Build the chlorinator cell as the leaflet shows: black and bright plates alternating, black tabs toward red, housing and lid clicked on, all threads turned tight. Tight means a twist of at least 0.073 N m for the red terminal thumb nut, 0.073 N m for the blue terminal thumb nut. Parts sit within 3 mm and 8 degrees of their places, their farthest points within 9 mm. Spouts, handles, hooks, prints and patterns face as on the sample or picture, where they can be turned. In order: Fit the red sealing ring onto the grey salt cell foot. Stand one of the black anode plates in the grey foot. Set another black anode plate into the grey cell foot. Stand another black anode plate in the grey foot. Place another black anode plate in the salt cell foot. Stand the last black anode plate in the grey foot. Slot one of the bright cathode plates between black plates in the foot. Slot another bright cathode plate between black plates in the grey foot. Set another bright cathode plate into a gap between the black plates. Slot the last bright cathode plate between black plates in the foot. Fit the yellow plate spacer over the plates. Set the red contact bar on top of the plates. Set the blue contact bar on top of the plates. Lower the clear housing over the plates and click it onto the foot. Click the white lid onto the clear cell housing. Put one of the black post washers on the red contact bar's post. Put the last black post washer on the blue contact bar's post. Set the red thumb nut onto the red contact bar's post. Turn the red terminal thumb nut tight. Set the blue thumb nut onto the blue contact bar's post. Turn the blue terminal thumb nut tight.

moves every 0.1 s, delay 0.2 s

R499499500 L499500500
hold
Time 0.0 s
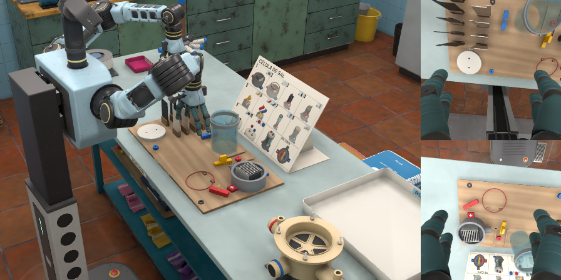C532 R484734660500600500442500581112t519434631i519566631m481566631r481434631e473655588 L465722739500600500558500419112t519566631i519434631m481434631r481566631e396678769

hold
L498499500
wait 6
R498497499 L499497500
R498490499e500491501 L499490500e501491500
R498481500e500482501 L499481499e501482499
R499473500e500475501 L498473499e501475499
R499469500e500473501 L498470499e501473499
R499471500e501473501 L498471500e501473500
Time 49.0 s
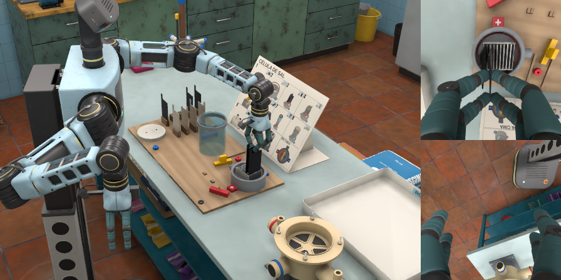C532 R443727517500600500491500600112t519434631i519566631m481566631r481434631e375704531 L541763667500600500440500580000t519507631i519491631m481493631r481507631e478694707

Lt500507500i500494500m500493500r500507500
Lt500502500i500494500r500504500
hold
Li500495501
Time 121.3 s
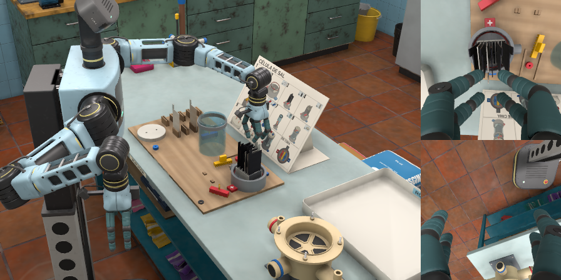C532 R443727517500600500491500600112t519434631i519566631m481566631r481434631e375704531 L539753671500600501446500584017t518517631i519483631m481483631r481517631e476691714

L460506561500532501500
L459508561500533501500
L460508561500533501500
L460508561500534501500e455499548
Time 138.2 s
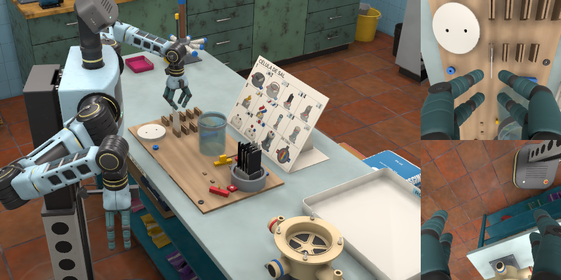C532 R443727518500600500491500600112t519434631i519566631m481566631r481434631e375705531 L467763746500600500587500550018t518517631i519483631m481483631r481517631e395689764

L500530500t500493498i500511496m500511496r500489496
L500528500t500501501i500498501m500498501r500502501
L499523500t500496499i500507498m500506498r500493498
L500514500500500500500t500503501i500495502m500495502r500505502
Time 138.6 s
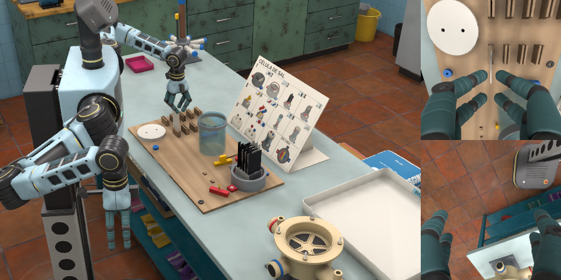C532 R443727518500600500491500600112t519434631i519566631m481566631r481434631e375705531 L467769746500600500587500550008t518513630i519489630m481488630r481512630e397689764

Lm500496502
Li500494502
hold
L499500500
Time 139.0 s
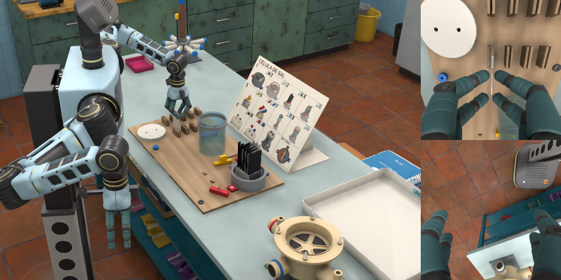C532 R443727518500600500491500600112t519434631i519566631m481566631r481434631e375705531 L467775746500600500587500550008t518513630i519489630m481488630r481511630e400690765

hold
Lt500496500i500505500m500505500r500496500
hold
Lt500496500i500505500m500505500r500496500
Lt500496500i500505500m500505500r500496500
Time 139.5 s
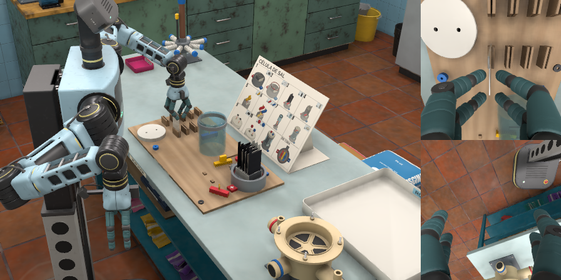C532 R443727518500600500491500600112t519434631i519566631m481566631r481434631e375705531 L467775746500600500587500550011t518513631i519486631m481486631r481513631e400690765

Lt500496500i500505500m500505500r500496500
Lt500496500i500505500m500505500r500496500
Lt500501500i500500499r500496500
Lt500493497i500513494m500512494r500489495
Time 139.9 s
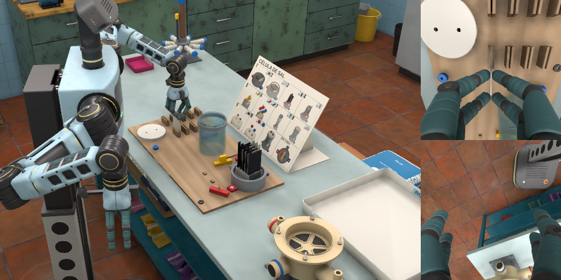C532 R443727518500600500491500600112t519434631i519566631m481566631r481434631e375705531 L467775746500600500587500550000t518508631i519492631m481493631r481508631e400690765

Lt500484491i500525485m500523485r500477486
Lt500478487i500532478m500531477r500469478
L500499500
L500492500i500531478m500530478
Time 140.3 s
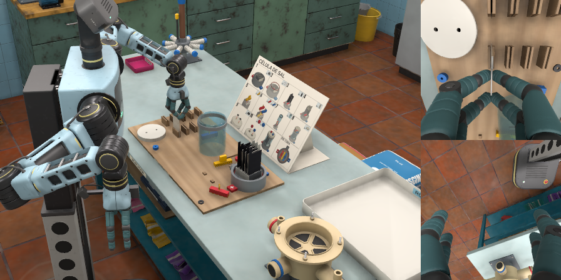C532 R443727518500600500491500600112t519434631i519566631m481566631r481434631e375705531 L467775746500600500587500550000t518507631i519494631m481495631r481506631e400690765

L500483500
L500471500
L501463498
L506456491500505500500
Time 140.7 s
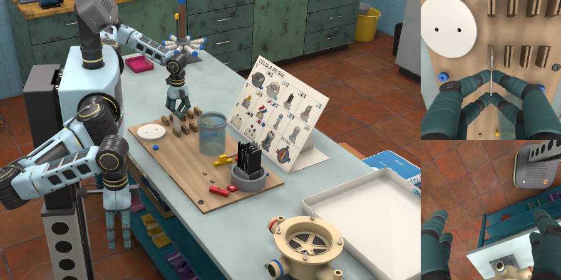C532 R443726518500600500491500600112t519434631i519566631m481566631r481434631e375705531 L467773746500600500587500550000t518506630i519495631m481496630r481506630e399689765

L513452482500512500500
L520449473500519501500
L526449467500523501500
L529449463500526501500
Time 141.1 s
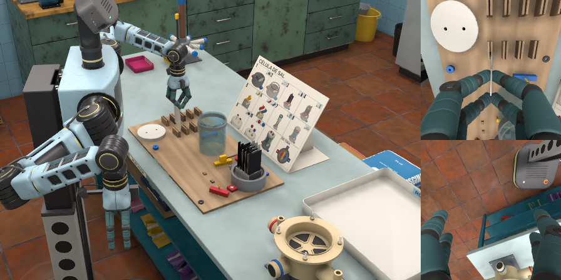C532 R443726518500600500491500600112t519434631i519566631m481566631r481434631e375705531 L469761744500600500589500546000t518506630i519495631m481496630r481506630e397688764

L530450461500527500500e546496502
Re499496501 L532454458500528500500e552492499
L534460454499528500500
L537470451500528500500
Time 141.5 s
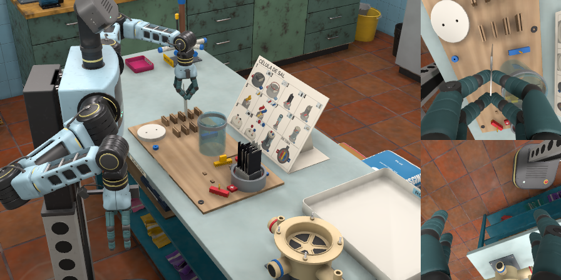C532 R443727518500600500491500600112t519434631i519566631m481566631r481434631e375705531 L477745733500600500598500522000t518506630i519495631m481496630r481506630e408689765

L539478448500528500500
L541486446500527500500
L542491445499527499500
L542494444499527499500
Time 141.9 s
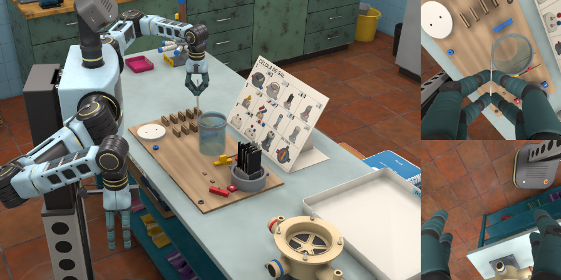C532 R443727518500600500491500600112t519434631i519566631m481566631r481434631e375704531 L489734719499600500600501491000t518506630i519495631m481496630r481506630e427685763

L541496443499527499500
L541497443500527499500e556494459
L541497444500527499500e552494455
L542497444499527499500e548495451
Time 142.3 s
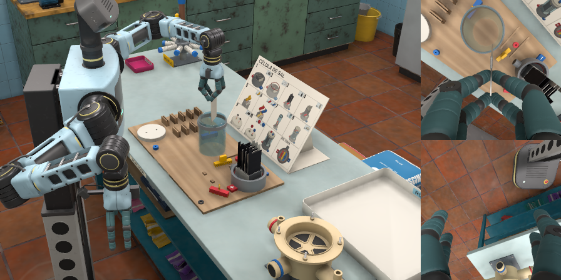C532 R443727518500600500491500600112t519434631i519566631m481566631r481434631e375704531 L502732701499600500593501463000t518506630i519495631m481496630r481506630e448684754

L541497445499526499500e543495448
L538498449499524499500
L534498455499522499500
L527498464499518499500
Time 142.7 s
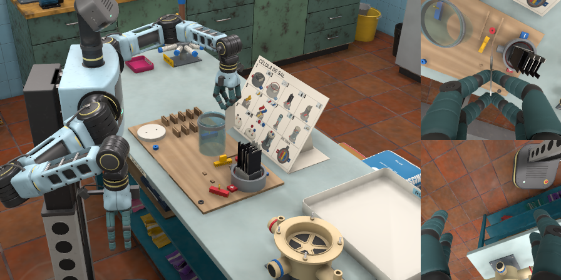C532 R443727517500600500491500600112t519434631i519566631m481566631r481434631e375704531 L516731684499600500578501437000t518506630i519495631m481496630r481506630e464682739

L519498474499513498500
L511499485
hold
L501500499500502499500
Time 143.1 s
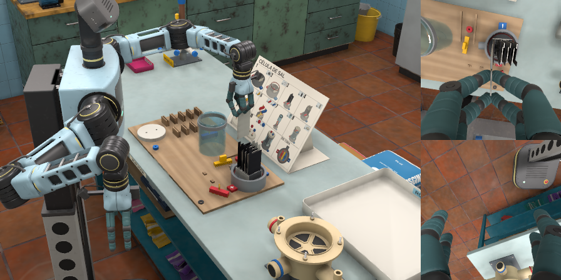C532 R443727517500600500491500600112t519434631i519566631m481566631r481434631e375704531 L525730671499600500563501422000t518506630i519495631m481496630r481506630e472681725

hold
hold
hold
hold
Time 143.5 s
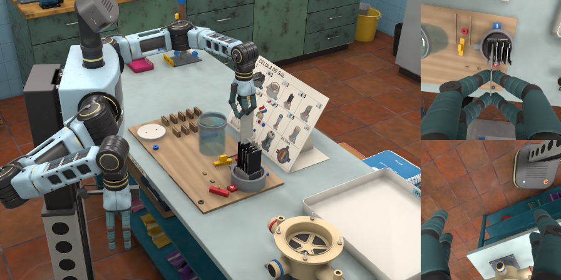C532 R443727517500600500491500600112t519434631i519566631m481566631r481434631e375704531 L527730669500600500560500420000t518506630i519495631m481496630r481506630e473681723

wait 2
L498499503
hold
L498499502
hold
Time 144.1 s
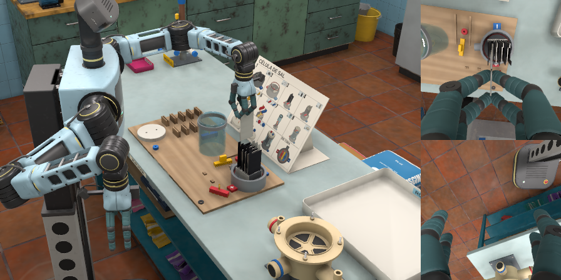C532 R443727517500600500491500600112t519434631i519566631m481566631r481434631e375704531 L527730669500600500560500420000t518506630i519495631m481496630r481506630e473681723

hold
L499506502500499500500
L498514503500498500500
L498525503
L498534503
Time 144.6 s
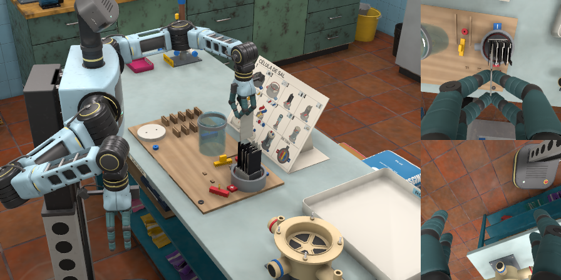C532 R443727517500600500491500600112t519434631i519566631m481566631r481434631e375704531 L527731669500600500560500420000t518506630i519495631m481496630r481506630e473681723

L499542502
L499547502
L499546501
L498543501
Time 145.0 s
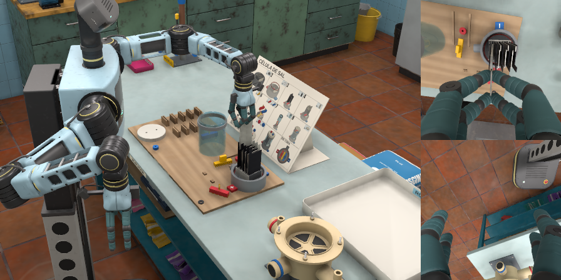C532 R443727517500600500491500600112t519434631i519566631m481566631r481434631e375704531 L527742670500600500561500421000t518506630i519495631m481496630r481506630e473685724

L498535501
L498526501
L498516501
hold
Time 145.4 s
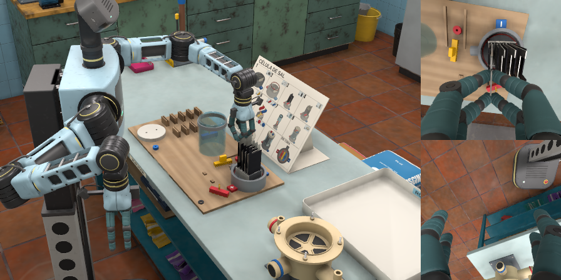C532 R443727517500600500491500600112t519434631i519566631m481566631r481434631e375704531 L527755670500600500561501421000t518506630i519495631m481496630r481506630e473692724

hold
hold
hold
hold
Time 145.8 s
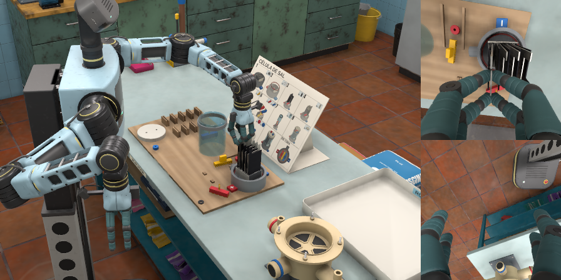C532 R443727517500600500491500600112t519434631i519566631m481566631r481434631e375704531 L527758670500600500561500421000t518506630i519495631m481496630r481506630e473693724

L500500500
L500501500
L500502500
L499503500
L499504501
L499504501
L499505501
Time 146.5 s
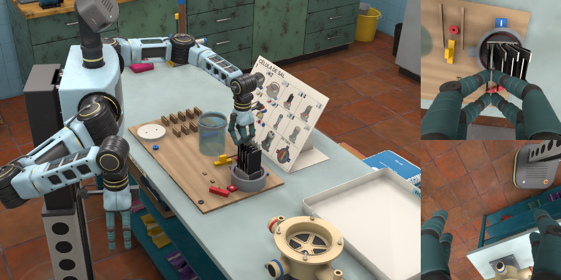C532 R443727517500600500491500600112t519434631i519566631m481566631r481434631e375704531 L527759670500600500561500421000t518506630i519495631m481496630r481506630e473694723

L499505501
L499506501
L499506501
hold
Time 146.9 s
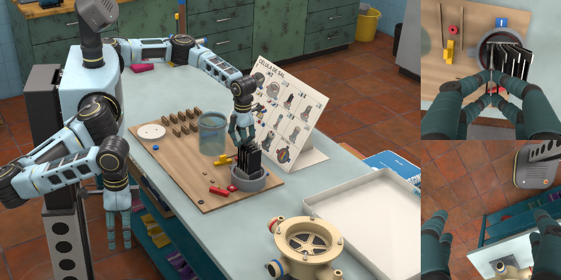C532 R443727517500600500491500600112t519434631i519566631m481566631r481434631e375704531 L527760670500600500561500421000t518506630i519495631m481496630r481506630e473694723

hold
hold
hold
Lt500485492i500525484m500524485r500477485
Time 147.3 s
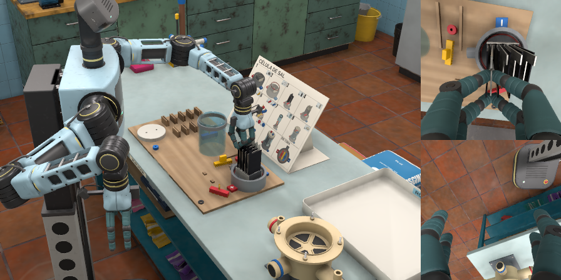C532 R443727517500600500491500600112t519434631i519566631m481566631r481434631e375704531 L527762670500600500561500421000t518506630i519495631m481496630r481506630e473695723

Lt500495498i500509496m500509496r500491496
Lt500501500i500499500m500499500r500501500
Lt500503500i500497500m500497500r500503500
Lt500505500i500495500m500495500r500505500
Lt500518500i500481499m500483500r500516500
Lt500519500i500480500m500480500r500519500
Lt500514500m500483500
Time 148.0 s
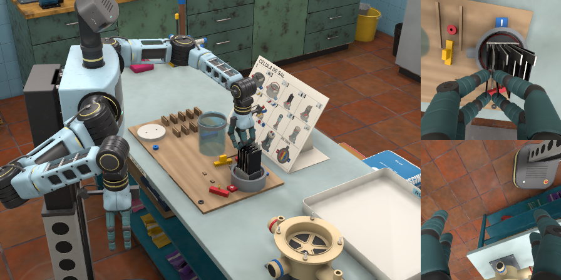C532 R443727517500600500491500600112t519434631i519566631m481566631r481434631e375704531 L527762670500600500561500421002t518510630i519491631m481493631r481509631e473695723

Li500492500
Lr500504500
L498498501
L498491501
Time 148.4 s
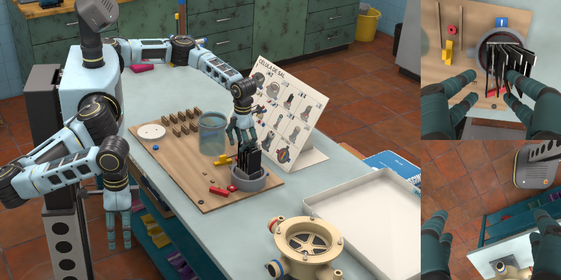C532 R443727517500600500491500600112t519434631i519566631m481566631r481434631e375704531 L527762670500600500561500421039t518528630i519472631m481473631r481527631e473695723

L498481502
L497469504499503500500
L495463509499509500500
L489471518500523500500
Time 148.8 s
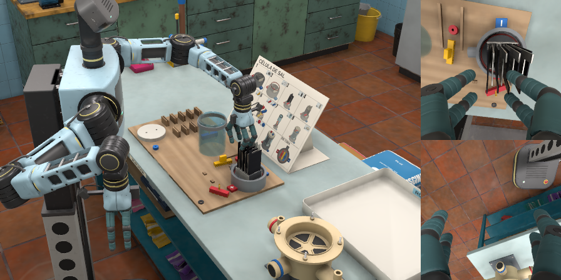C532 R443727517500600500491500600112t519434631i519566631m481566631r481434631e375704531 L527759670500600500561500421040t518528630i519472631m481472631r481528631e473694723

L484485528500537500500
L481501532500547500500
L481513533500552500500
L483524529500553501500
